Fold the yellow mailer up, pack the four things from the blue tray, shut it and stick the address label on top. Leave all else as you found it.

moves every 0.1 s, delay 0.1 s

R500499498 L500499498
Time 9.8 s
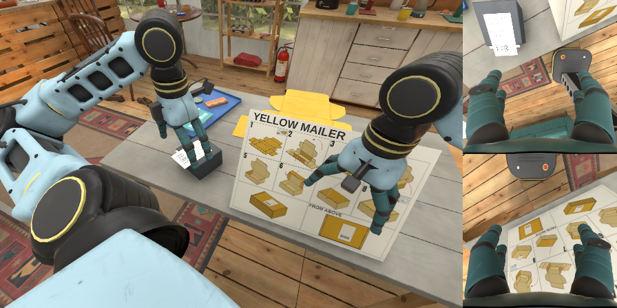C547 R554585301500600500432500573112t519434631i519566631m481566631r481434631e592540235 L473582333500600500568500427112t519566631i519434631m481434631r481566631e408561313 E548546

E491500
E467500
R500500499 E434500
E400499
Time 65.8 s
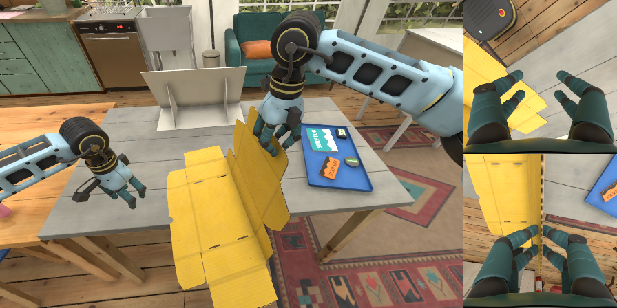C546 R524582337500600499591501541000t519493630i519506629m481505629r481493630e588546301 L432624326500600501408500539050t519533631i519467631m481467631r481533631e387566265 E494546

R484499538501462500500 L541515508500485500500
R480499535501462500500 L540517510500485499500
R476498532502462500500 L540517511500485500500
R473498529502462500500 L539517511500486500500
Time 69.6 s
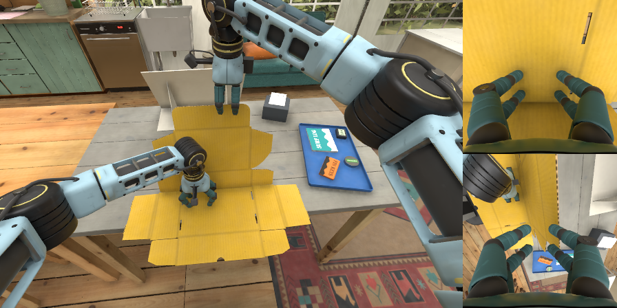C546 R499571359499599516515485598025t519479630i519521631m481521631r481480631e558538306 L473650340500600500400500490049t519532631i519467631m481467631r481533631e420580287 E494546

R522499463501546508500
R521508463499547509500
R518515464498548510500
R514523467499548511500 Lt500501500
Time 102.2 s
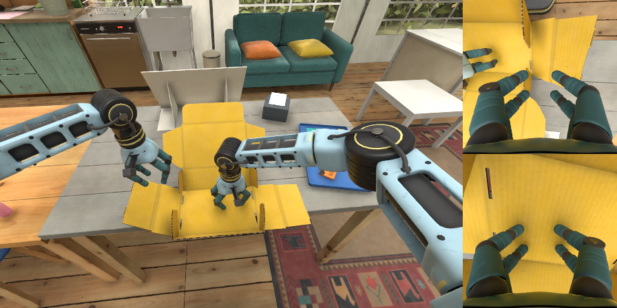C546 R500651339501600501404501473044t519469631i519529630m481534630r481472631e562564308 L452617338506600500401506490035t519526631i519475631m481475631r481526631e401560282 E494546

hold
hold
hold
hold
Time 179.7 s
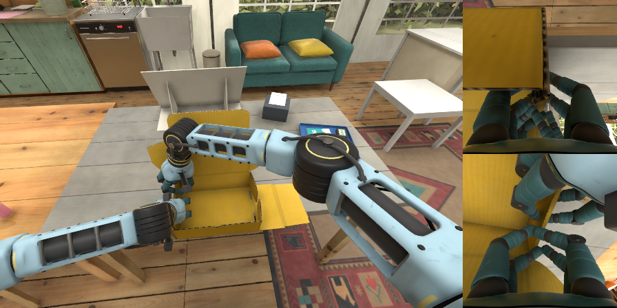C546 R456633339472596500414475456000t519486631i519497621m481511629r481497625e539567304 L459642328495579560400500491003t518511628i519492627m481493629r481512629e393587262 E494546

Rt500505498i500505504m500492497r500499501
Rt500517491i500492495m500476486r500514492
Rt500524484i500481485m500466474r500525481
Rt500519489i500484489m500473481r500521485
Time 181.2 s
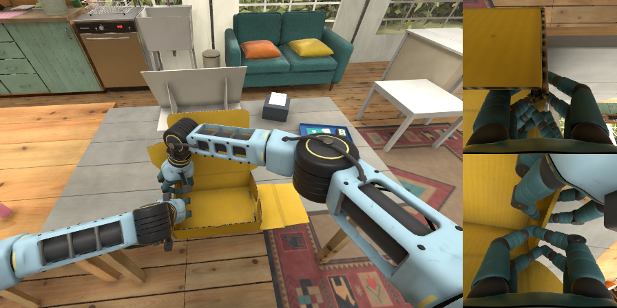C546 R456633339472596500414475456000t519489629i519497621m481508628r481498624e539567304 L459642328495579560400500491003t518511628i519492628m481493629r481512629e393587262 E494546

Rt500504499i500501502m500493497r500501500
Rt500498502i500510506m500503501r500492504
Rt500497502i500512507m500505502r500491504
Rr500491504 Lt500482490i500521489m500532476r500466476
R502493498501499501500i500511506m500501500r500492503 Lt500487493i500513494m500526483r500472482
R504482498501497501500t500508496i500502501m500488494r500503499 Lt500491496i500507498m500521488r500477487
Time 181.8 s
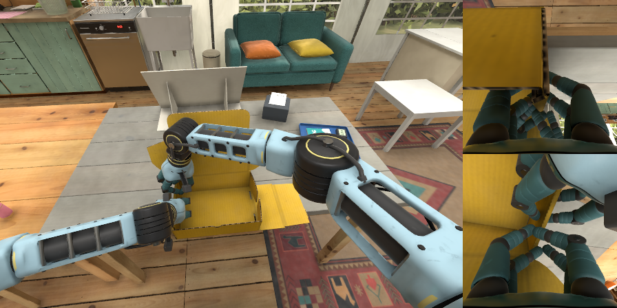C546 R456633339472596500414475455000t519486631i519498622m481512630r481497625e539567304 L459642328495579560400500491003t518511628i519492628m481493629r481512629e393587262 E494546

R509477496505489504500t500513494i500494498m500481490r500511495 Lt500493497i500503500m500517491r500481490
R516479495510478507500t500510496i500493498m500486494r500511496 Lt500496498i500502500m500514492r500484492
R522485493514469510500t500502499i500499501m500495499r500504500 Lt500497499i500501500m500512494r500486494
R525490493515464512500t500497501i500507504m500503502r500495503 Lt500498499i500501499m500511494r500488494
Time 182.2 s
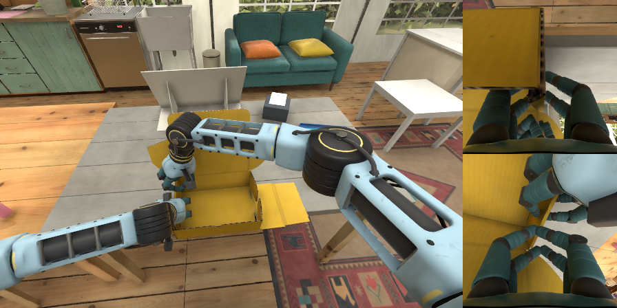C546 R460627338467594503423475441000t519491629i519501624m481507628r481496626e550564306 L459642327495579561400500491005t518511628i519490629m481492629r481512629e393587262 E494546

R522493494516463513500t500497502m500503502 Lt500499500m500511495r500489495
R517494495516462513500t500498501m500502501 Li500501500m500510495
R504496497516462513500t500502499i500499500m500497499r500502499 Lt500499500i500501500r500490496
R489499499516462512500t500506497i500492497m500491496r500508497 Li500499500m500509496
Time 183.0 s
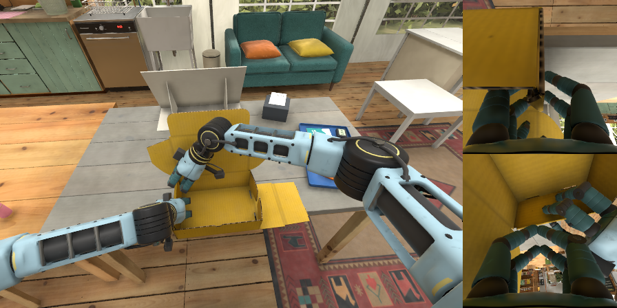C546 R457624337442581495502495400000t519491630i519503627m481507629r481494628e556573305 L459642327495579561400500491008t518512629i519488629m481491629r481512629e393587262 E494546

R493500500i500502501r500499501 Li500503499
Rt500502499i500498499m500497499r500503499 Lt499499500
Rt500505498i500493497m500492497r500507497 Li500501500
hold
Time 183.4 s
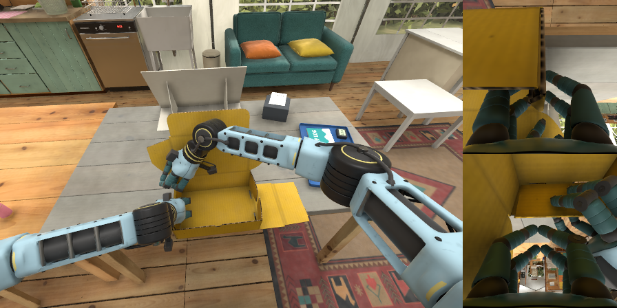C546 R454625337439579492512500401000t519490630i519504628m481508629r481494629e555574305 L459642327495579561400500491007t519513629i519489629m481492629r481513629e393587262 E494546

Rt500503499i500496498m500496498r500504498 Lm500508497
R502503499t500499501i500502501m500501501r500499501 Li500502499r500492497
R502509499
R502513499
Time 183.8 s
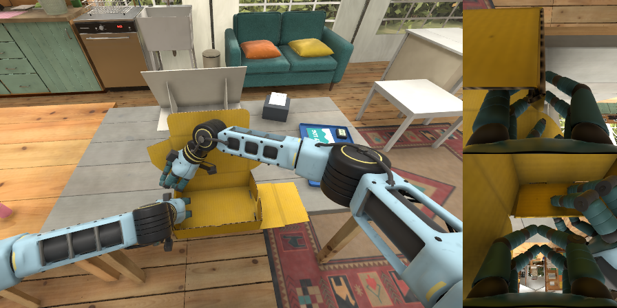C546 R454626338439579493512500401000t519490631i519505629m481508630r481493629e555574305 L459642327495579561400500491007t518513629i519489629m481492629r481513629e393587262 E494546

R501513499t500506497i500492496m500491495r500508496
R500511499t500516491i500478486m500477485r500523486
R500511499t500524485i500468475m500467474r500533474
R500511499t501519488i500473480m500472479r500528479
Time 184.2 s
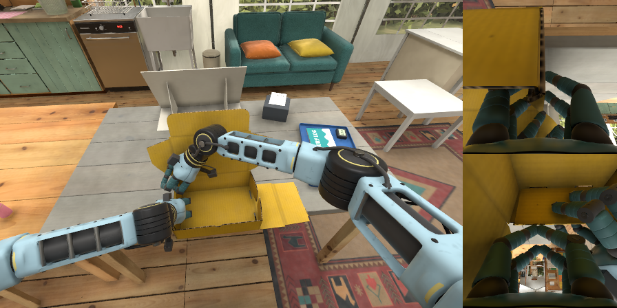C546 R454629338438578493512500401000t518492629i519502627m481505628r481496628e554576305 L459642328495579561400500491007t518513629i519489629m481491630r481513629e393587263 E494546

R501510499500500499500t500521487i500471478m500469476r500531476
hold
hold
Rt501522487
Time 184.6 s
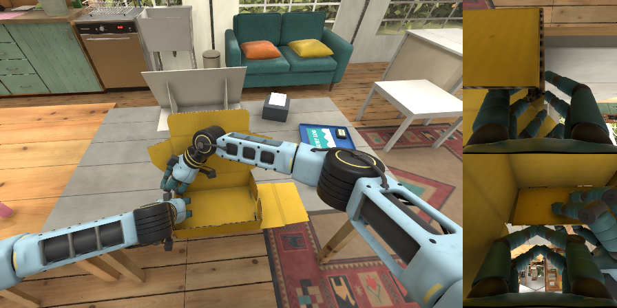C546 R453630338439579493512500401000t518492629i519501626m481505628r481496628e553576305 L459642328495579561400500491007t518512629i519489629m481491630r481512629e393588263 E494546

R503507500
Ri500471479m500468476r500532476
hold
R503505500
R503498500
R504492500
R506491500
R506493499 Lr500493497
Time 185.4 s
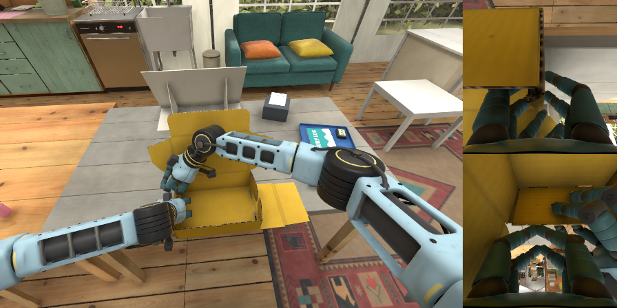C546 R454628338439579493512500401000t519492629i519501627m481506628r481496628e554575305 L459642328495579561400500491007t518512629i519489629m481491630r481512629e393587262 E494546

R505499499t500520489i500473481m500470480r500529480
R503505499t500523487i500471477m500468476r500531476
R501507499
Rt500523486m500467475
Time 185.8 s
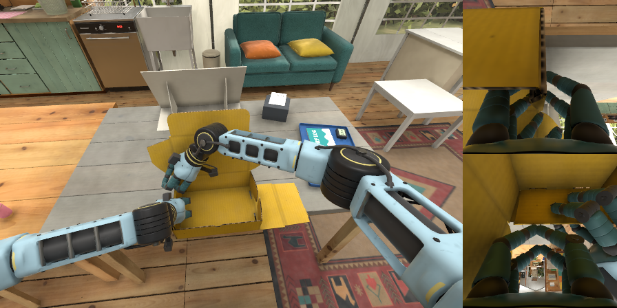C546 R455628338439579493512500401000t518492629i519501627m481506629r481496628e555575305 L459642328495579561400500491007t518512629i519489629m481491630r481512629e393587262 E494546

R501499499 Li500503499
hold
Rt501522486m500468475
Rt501521486i500472477m500469475r500530475
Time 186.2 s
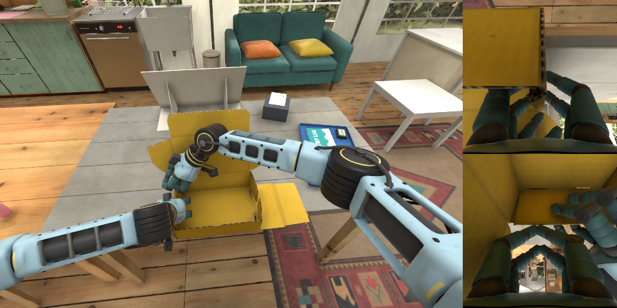C546 R455628338439579493512500401000t518492629i519501627m481506629r481496628e555575305 L459642328495579561400500491007t518512629i519489628m481491630r481512629e393587262 E494546

Ri500473477r500529476
Rt500516490i500479483m500475482r500524482 Lt501498499m500509496r500492497
R501503499t500510494i500487490m500484489r500515489 Lt501491495i500515492m500521488r500481490
R501509499t500503498i500496497m500493495r500506495 L500499499t500482490i500527483m500532478r500469481
R501513499t500497501i500505502m500503500r500497500 Lt500481489i500529480m500534474r500466477
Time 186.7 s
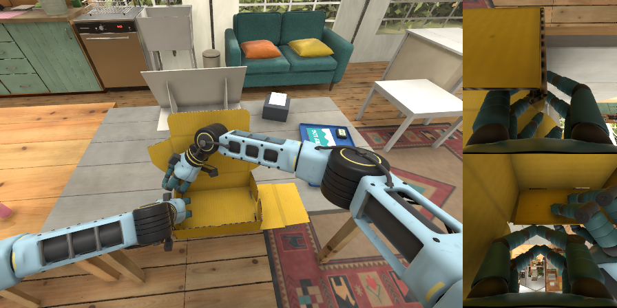C546 R455628338439579493512500401000t518492628i519502626m481506628r481495628e555575305 L459642328495579561400500491003t519511628i519491628m481492629r481512629e393587262 E494546

R502515499t500496502i500505502m500503501r500497501 L500499498
R501516499t501506497i500489493m500487492r500513492
Rt502516491i500476483m500472481r500527481
Rt502519489i500471479m500469477r500530477
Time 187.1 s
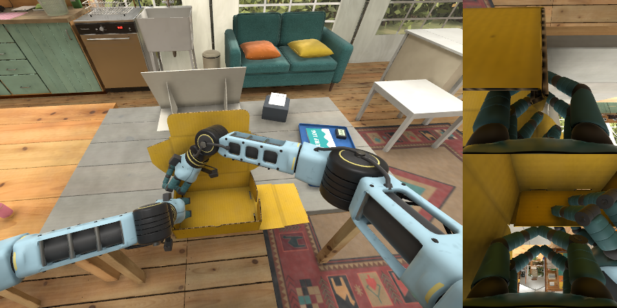C546 R454629339438578494512501401000t516493626i519503625m481506627r481495627e554576305 L458642328495579561400500491003t519511628i519491628m481493629r481511629e393588263 E494546

Rt502519490
Ri500472481m500470478r500529479
Rr500530479
Rt502520491i500472481m500469478
Rr500530478
R501512498t503520490i500471480
R500507498t503520489
R499501497t503521489m500468476r500531477
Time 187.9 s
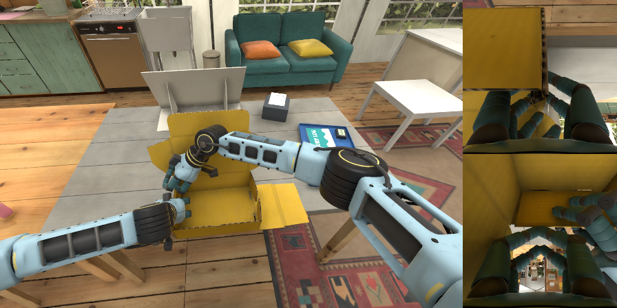C546 R454629339439579494512501401000t516493627i519502626m481506628r481496627e554576305 L458642328495579561400500491003t519511628i519491628m481493629r481511629e393588263 E494546

R498496498i500471479
R498492498 Lt500488494i500519489m500524485r500477487
Lt500497499i500505498m500506498r500494498
R500494498i500470477 Lt500501500i500498500m500498500r500502500
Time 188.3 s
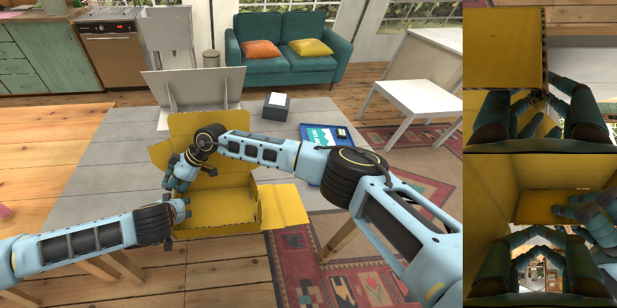C546 R454627338439579493512500401000t518492629i519501627m481506628r481496628e555575305 L458642327495579561400500491003t519511628i519491628m481492629r481511629e393587262 E494546

Rt500522487 Lt500501500
hold
hold
hold
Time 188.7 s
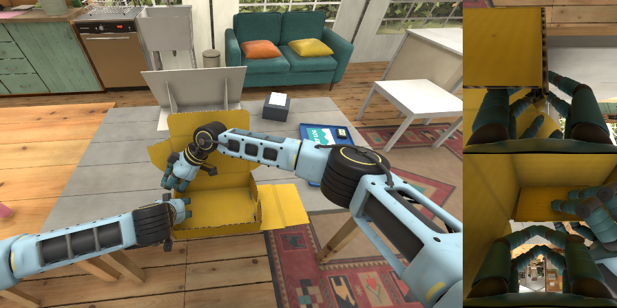C546 R454627337439579493512500401000t518492629i519501627m481506628r481496628e555574305 L458642327495579561400500491009t519513629i519488628m481490630r481514629e393587262 E494546

hold
Rt501520489i500474481m500471480r500528480 Lt500499499
Rt501514493i500481488m500478487r500520487 Li500502499
Rt501507497i500490494m500487493r500511494 Lr500498499
Rt500501500i500499499m500497498r500502499
R500499499t500497501i500505502m500503501r500496501 Li500503499
Rt500497501 Lm500502499
Ri500503501 Lt500498499
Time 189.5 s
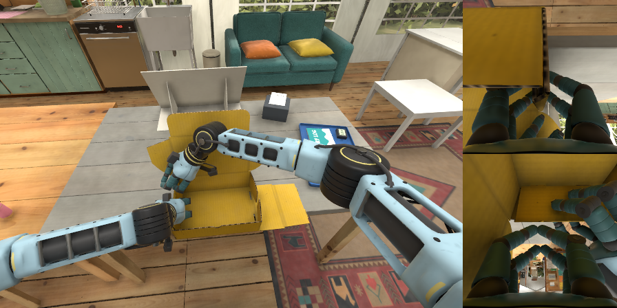C546 R454627337439579493512500401000t518489630i519505629m481509629r481493629e555574305 L459642327495579561400500491009t519513628i519488628m481490629r481514629e393587262 E494546

Rt500509496i500487493m500486493r500513493
Rt500519489i500473481m500472482r500527482 L501499500i500503499r500498499
Rt500522486i500469476m500468476r500531476
Rt500518489i500475480m500473480r500527480 Li500503499
Rt500511494i500483488m500481487r500519488 Lr500498500
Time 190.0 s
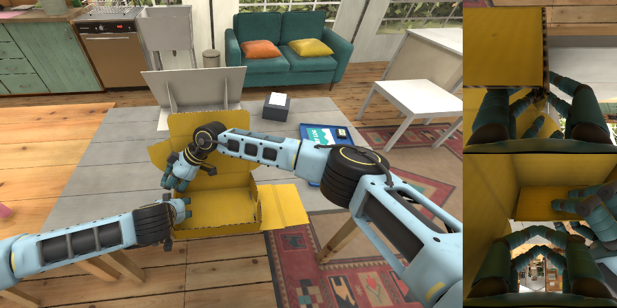C546 R454627337439579493512500401000t518492628i519502627m481505628r481496627e555574305 L459642327495579561400500491008t519513628i519489628m481490629r481514629e393587262 E494546

R501501499t500505497i500491494m500490493r500510494 Lt500498500i500503499
R501504499t500499500i500501500m500499499r500500499 Lr500497500
R501507499t500495502i500507503m500505502r500494502 Lr500497499
R501509499
R501509499t500499500i500501500m500500499r500499500
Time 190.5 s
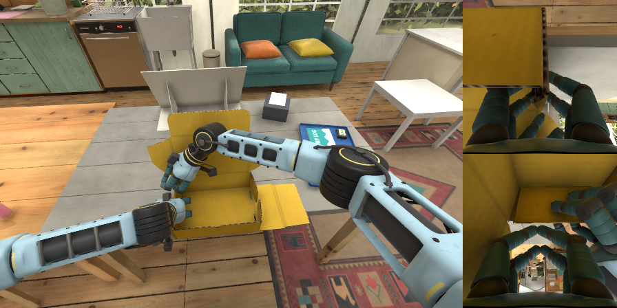C546 R454628338439579493512500401001t518488629i519505628m481509629r481492628e554575305 L459642327495579561400500491007t519513628i519489628m481490629r481513629e393587262 E494546

R501511499t500512494i500484490m500483490r500517490 Lm500502500
R502512499t501522487i500472479m500470478r500531478
R502511501t501522487i500471478m500470478r500530477
Rt500520489i500473481r500529479 Lt500499499
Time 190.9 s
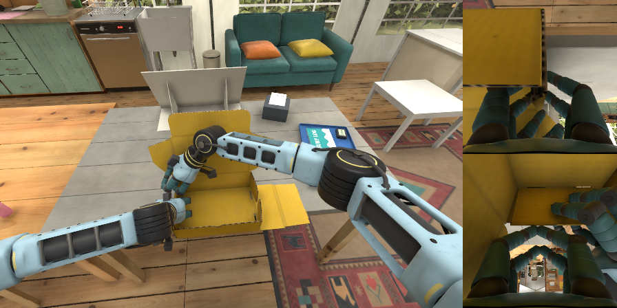C546 R453629338438578493512500401000t518492627i519501624m481505626r481496626e554576305 L459642328495579561400500491007t519512628i519489628m481489630r481513629e393588263 E494546

Rt500520489m500470479r500529479 Lm500503499r500499499
Ri500473482r500530479 Lt500498500i500506499m500510496r500493498
Rt500521489 L500500500t500489496i500519491m500523487r500479490
Ri500472482m500469478 Lt500480490i500531480m500534476r500468480
Rr500531477 Lt500480489i500531479m500534475r500467478
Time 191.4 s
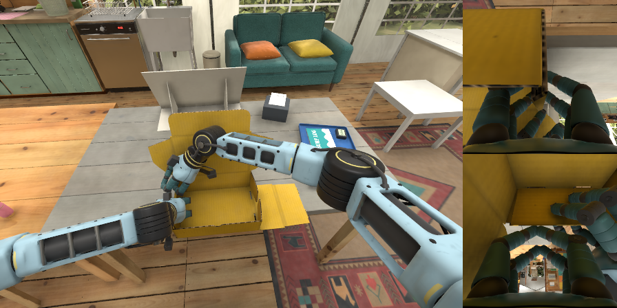C546 R453629338439579493512500401000t518492628i519501625m481505627r481496627e553576306 L459642328495579561400500491004t519511628i519491628m481492629r481511628e393588264 E494546

Rt501521488i500472481 Lm500533476r500468479
Rt501522488i500471481m500468477r500532477
Ri500471480
R504509501t500522487
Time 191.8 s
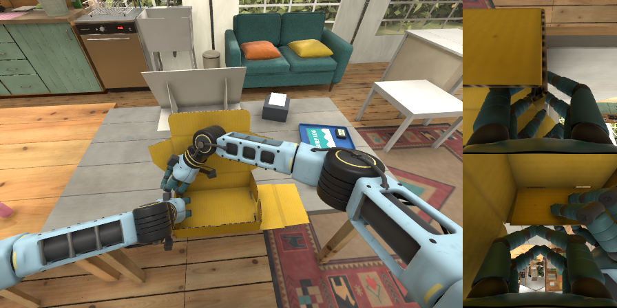C546 R453630338439579493512500401000t518492628i519501626m481505628r481496628e553576305 L459642328495579561400500491003t519510628i519491628m481492629r481510628e393588263 E494546

Rr500532476
Rm500468476
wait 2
R505504500
R506498499
R506493499
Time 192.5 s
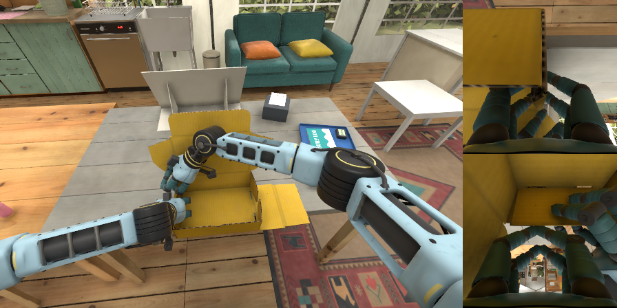C546 R454629338439579493512500401000t518492629i519501627m481505629r481496629e554576305 L459642328495579561400501491003t519510628i519491628m481492629r481510628e393587263 E494546

R506489498i500471478 Lt500486493i500524485m500526483r500475485
R504490498 Lt500495498i500509496m500510496r500491496
R502493497 Lt500501500i500499500m500499500r500501500
Lt500502500i500498500m500498500r500502500
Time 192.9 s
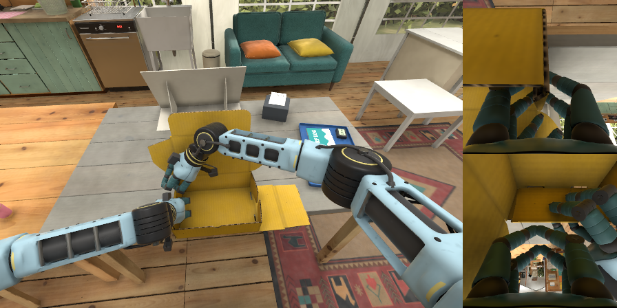C546 R455627337439579493512500401000t518492629i519501627m481505629r481496629e556574305 L458642328495579561400500491005t519511628i519490628m481491630r481512629e393587262 E494546

hold
hold
hold
Lt500499500
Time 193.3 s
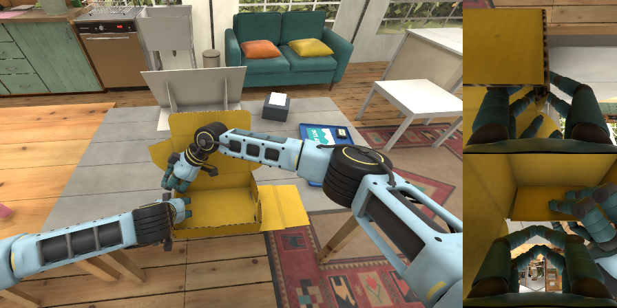C546 R455626337439579493512500401000t518492629i519501627m481505629r481496629e556574305 L458642327495579561400500491009t519513628i519488629m481489630r481513629e393587262 E494546

Rt501518490i500477484m500474482r500525482
Rt501511494i500486491m500483489r500517489 Li500502499m500501499
Rt500505498i500494497m500492495r500508495 Lt500499499r500499499
Rt500498501i500504502m500502500r500498500 Lm500502499
R500499499t500498501i500505502m500503501r500497501
Rt500498500
Rt500504498i500496498m500495497r500505497 Li500503500
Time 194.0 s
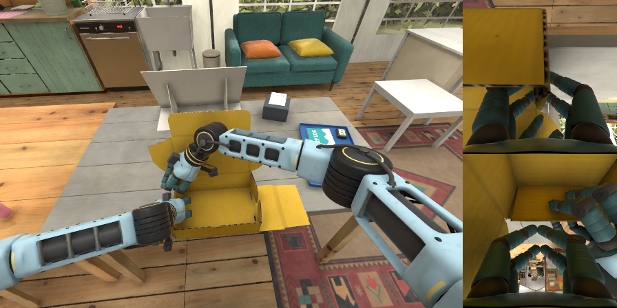C546 R455626337439579493512500401000t519489630i519505629m481509629r481493629e556574305 L458642327495579561400500491008t519513628i519488628m481489629r481513628e393587262 E494546

Rt500514493i500480488m500479488r500521488 Lr500498500
Rt500523486i500469476m500468476r500531476 Li500503499m500502500
R501501499t500519488i500473479m500472479r500528479 Lt500498500
R502504499t500513493i500481487m500480487r500520487
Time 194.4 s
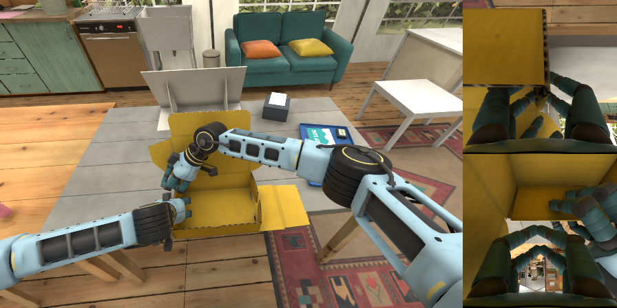C546 R455626337439579493512500401000t519492628i519502627m481505628r481496628e556574305 L458642327495579561400500491007t519513628i519489628m481489630r481513629e393587262 E494546

R502507499t500506497i500490493m500489493r500511493
R502508500t500499500i500499499m500498499r500502499
R501509500t500495502i500506502m500505502r500495502 Lm500502499
R501509499
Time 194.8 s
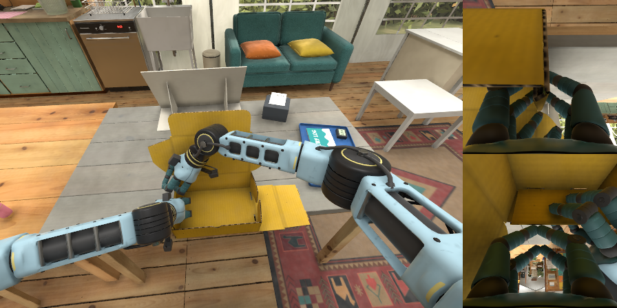C546 R455628337439579493512500401000t518491628i519503627m481508628r481494628e556575305 L458642328495579561400500491007t519512628i519489628m481489630r481513629e393587262 E494546

R501511499t500505498i500492496m500490495r500509495 Lt500499499
Rt501515492i500479485m500475483r500525483
R501510499t501521488i500471478m500468476r500532476
Rm500470478
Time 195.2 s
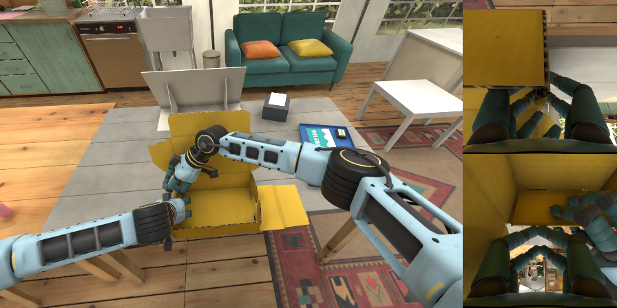C546 R455629338439579493512501401000t517492627i519502625m481505627r481496627e555576305 L458642328495579561400500491007t519513628i519489628m481490630r481513629e393587263 E494546

Ri500472480
Rt502520489m500470478
Rt502521489r500530478 Lr500498499
Rm500469478
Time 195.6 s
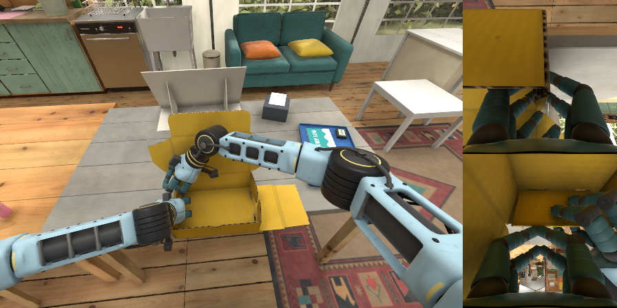C546 R455629338439579494512501401000t517492627i519501626m481505627r481496627e555576305 L458642328495579561400500491007t519513628i519489628m481490630r481513629e393587263 E494546

R501507498i500472479r500531478
R502496498
R506484498499502499500t501522489i500471480
R519478496496511497500t501515493i500480487m500477485r500523485 Lt500498500
R534477495494521493500t501498500i500502499m500498498r500501498 Li500501499m500502499
R547484493491531489500t501485503i500520504m500516503r500482503
